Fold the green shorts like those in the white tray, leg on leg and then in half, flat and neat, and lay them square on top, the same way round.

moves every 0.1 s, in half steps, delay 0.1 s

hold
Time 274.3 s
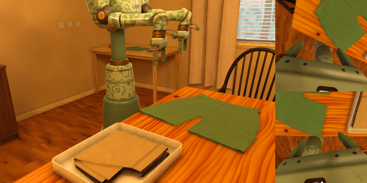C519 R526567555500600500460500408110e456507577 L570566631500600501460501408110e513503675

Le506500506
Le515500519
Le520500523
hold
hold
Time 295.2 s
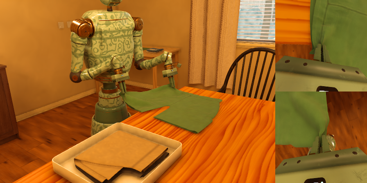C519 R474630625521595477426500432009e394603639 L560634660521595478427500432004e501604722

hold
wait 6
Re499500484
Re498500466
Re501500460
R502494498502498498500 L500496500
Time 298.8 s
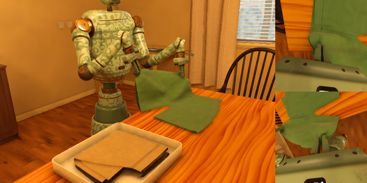C519 R500587596537592510435533432009e423584584 L575610644513598486427500432004e514593687

R530470466502500502500e524460470 L519482481
R532470466504500502500 L519482479502502502500
R532474466504500502500 L519484481504500502500
R532476466502500502500 L519484481504500502500
R530484466502500502500 L517488479502500502500
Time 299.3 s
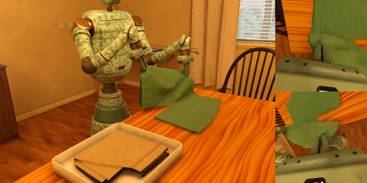C519 R509580586534593513434534433009e431572575 L580606638510599490427500432004e521586680

R530490466504500502500e532488504 L517494481502500502500
R530494466 L519496481504500502500
R530498466502500502500 L519498481504500502500
R530498468502500502500 L517498481502500502500
R528498470502500502500e524478498 L517498479500500502500
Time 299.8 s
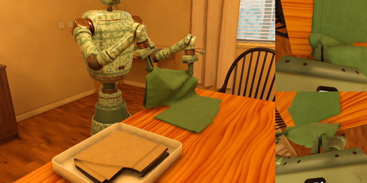C519 R518578577532593517433534434009e439567576 L586605633507599493427501432004e528580677

R528498470e522476498 L517498481502500502500
R528498470502500502500e528480504 L515498483502500502500
R526500470 L515498483502500502500
R526500472502500500500 L515500483
R524498474502500500500 L515498485502502502500
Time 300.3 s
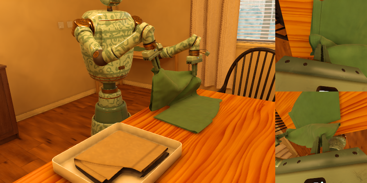C519 R526578568530594519433534435009e447561576 L590605627505600495427500431004e535574676

R524498476500500502500 L513498485
R522498475500500502500 L513498487
R520498477 L513498487502500500500
R519498479500500500500 L511498489502500502500
R517498481502502500500 L509498489
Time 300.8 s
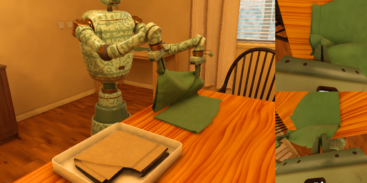C519 R532578561528594520432534435009e455555578 L594605623503600497427501432004e541566674

R511500489 L507498492500500500500
R504498496500500500500
hold
hold
hold
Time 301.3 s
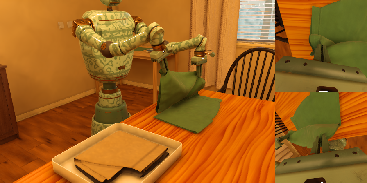C519 R534578559528594521432535436009e459551579 L595605622503600497427500432004e543563674

hold
R498498500
hold
R498496502
hold
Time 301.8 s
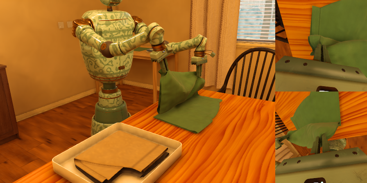C519 R534578558528594521432535436009e458551579 L595605622503600497427500432004e543563674

hold
hold
hold
hold
hold
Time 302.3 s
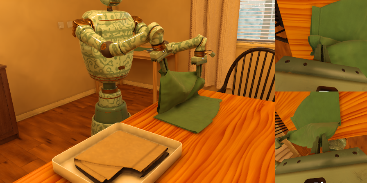C519 R534578559528594521432535436009e458551579 L595605622503600497427500432004e543563674

hold
hold
hold
hold
hold
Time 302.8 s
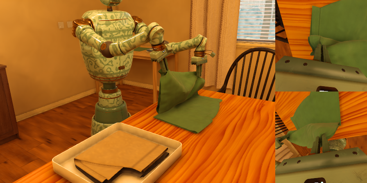C519 R534578559528594521432535436009e458551579 L595605622503600497427500432004e543563674

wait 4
R498498502 L498498502
R494498504 L496498504 B502499501
R492500505 L494498506 B504499502
R490500505 L492498505 B506498502
R487500509500502500500 L489500507502502502500 B507498503
R481498513 L485498509 B509497504
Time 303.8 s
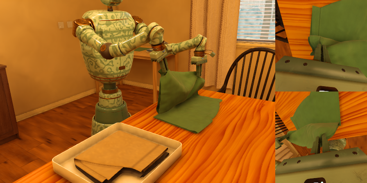C519 R534578559528594521432535436009e458554576 L595605622502600498427500432004e542565672

R479498515 L483498511500502500500 B510497505
R479500515500502500500 L483500511 B512497505
R477498516 L483500513500502500500 B513496505
R475498518502502502500e478518495 L481500513 B514496506
R473498518502502502500 L477498512500502500500e482522503 B514496507
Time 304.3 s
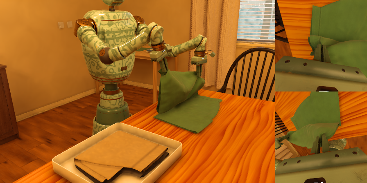C519 R534578559528594520432534435009e457558570 L595605622502600497427500432004e541570670

R475500520500502500500 L479498515500504500500 B515495507
R475498520500502500500 L479498517 B515495506
R471498518 L477498514 B515495506
R473498518500502500500 L479500515502502500500 B514496506
R475498520500502500500 L479498515502504500500 B514496506
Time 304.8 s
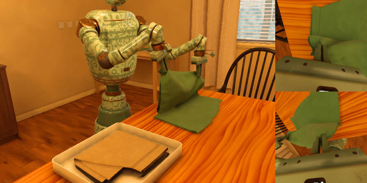C519 R534578558528594521432534435009e457562560 L595605622502600497427500431004e539576664

R475498520502502500500 L481498515 B514496506
R477500516502502500500 L483498511500502500500 B513496506
R479500515500502500500 L483500511 B511497505
R481498513e486506499 L485498511500502500500 B510497504
R483496513e490506499 L487498509 B509497504
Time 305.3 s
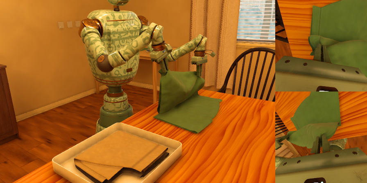C519 R534578559528594521432534436009e457564551 L595605622502600497427500432004e537579658

R487498509 L489500507 B507498504
R490500505 L492500505 B505498503
R494498506500502500500 B503499501
R496498506
L498498502
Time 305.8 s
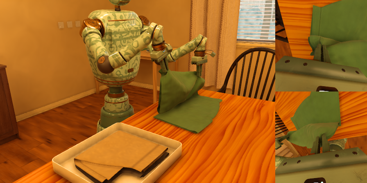C519 R534578559528594521432535436009e458565547 L595605622502600497427500431004e535580654

L500498502500502500500
hold
hold
hold
hold
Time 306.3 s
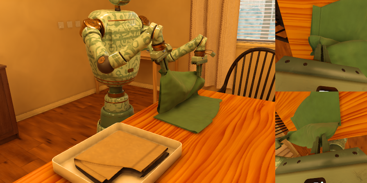C519 R534578559528594521432535436009e458565547 L595605622502600497427500432004e535580654

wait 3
Le494496494
Le487492483
Le483488479
Le484486477
Le484484477
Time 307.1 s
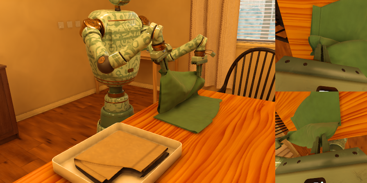C519 R534578559528594521432534436009e458565547 L595605622502600497427499432004e533578651

hold
hold
hold
hold
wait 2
R504502494 L502500496
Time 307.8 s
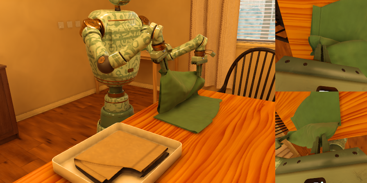C519 R534578559528594521432535436009e458565548 L595605622502600497427500432004e531576648

R511506487500500502500 L509504493
R517508483 L513506489502500500500
R519508481498500504500 L513506487502500502500
R519510479 L513506485
R520512477498500502500 L515506483
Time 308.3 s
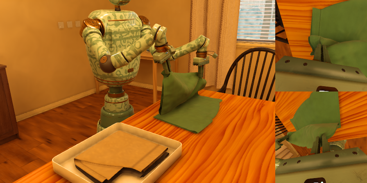C519 R538580555526594521431533435009e461564549 L598606620501600499427500432004e534575649

R522512475500500504500 L515510483500500500500
R524514476500500504500e531498516 L515510483502500500500
R524516476498500502500 L517510483
R524516474498500504500 L515512483500500502500
R524516474 L515512485
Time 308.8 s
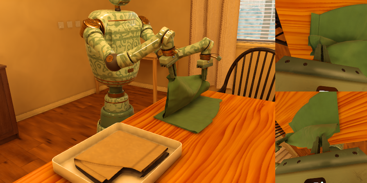C519 R544584548522595520430530435009e468563552 L602609615501600500427501432004e541573651

R524520476498500502500 L515514483
R524520476 L515512483
R522520477496500500500 L513512483
R520520477496500500500 L513512485
R520520477 L513514487
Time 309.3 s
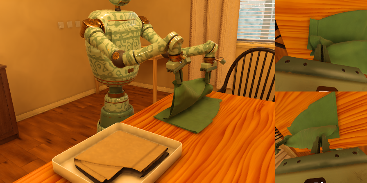C519 R552591541520596519430527435009e477559556 L607614610500600500427500432004e549567652

R517518481498500500500 L513512489
R515516483498500502500 L509512491
R513516487 L507510492
R511512489498500500500 L507508492
R506506494
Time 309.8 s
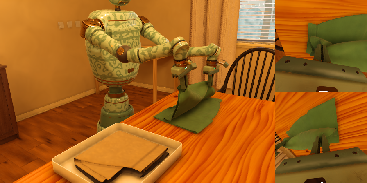C519 R556596536519597518429526434009e482554558 L610617607500600500427500432004e553563653

L500500500
hold
R498498500
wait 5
L500498500
L502496498
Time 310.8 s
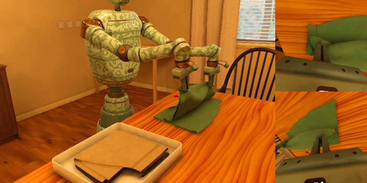C519 R557596535519597518429526434009e483553559 L610618606500600500427500432004e554562653

L504492496498502498500e509496509
L504492496e515500517
L500496498e517500519
L496500502e517500519
L494504504502500502500e513498517
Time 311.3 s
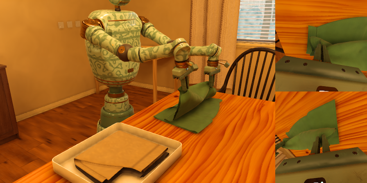C519 R557597535519597518429526434009e483552559 L611617606501600499427500432004e558561657

L494504506e509500511
hold
hold
hold
hold
hold
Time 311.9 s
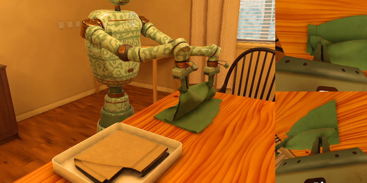C519 R557596535519597518429526434009e483552559 L610618606500600500427500432004e559561658

hold
Le508498507
Le513494513
Le515492513
L498500500e517490513
Le517488513
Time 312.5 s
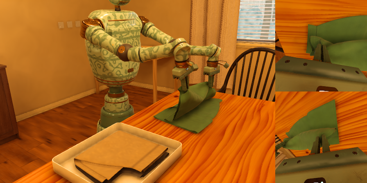C519 R557596535519597518429526434009e483552559 L610618606500600500427500432004e561560660

Le517486513
Le515486511
L498498502e513486509
Le508492505
hold
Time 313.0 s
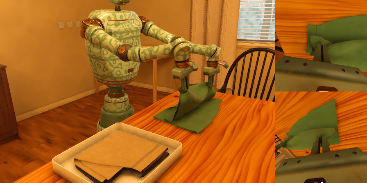C519 R557596535519597518429526434009e483552559 L610618606500600500427500432004e566556663

hold
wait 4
R498498502 L498500502 B501500500
R496498504 L496500504 B502499501
R494498506 L496498506 B503499501
R492498505 L494498506 B504499501
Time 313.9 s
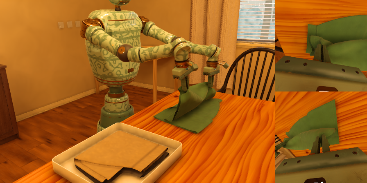C519 R557596535519597518429526434009e482554558 L610618606500600500427500432004e567557664

R489498507 L491500507 B506498501
R489500511500502500500 L489500509500502502500 B507497502
R487500511 L487498509 B507497502
R483500511 L487498511 B508497503
R483496515 L485498513 B509497503
